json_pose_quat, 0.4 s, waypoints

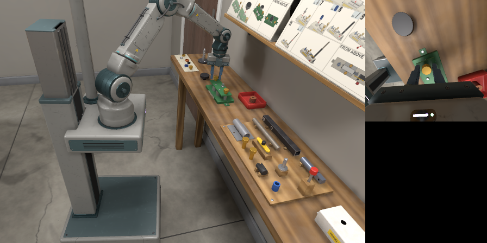R 535 315 70, -1 -1 -100, 100 -9 0, 32. Base. Camera 248 -942 679, 8 81 -58, 100 -6 6
{"arm": {"position": [0.535, 0.315, 0.070], "rotation": [0.002, 0.739, 0.673, -0.006], "gripper": 0.032}, "base": [0.000, 0.000, 0.000]}

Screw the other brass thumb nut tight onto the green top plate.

{"arm": {"position": [0.536, 0.315, 0.070], "rotation": [0.000, 0.357, 0.934, -0.006]}}
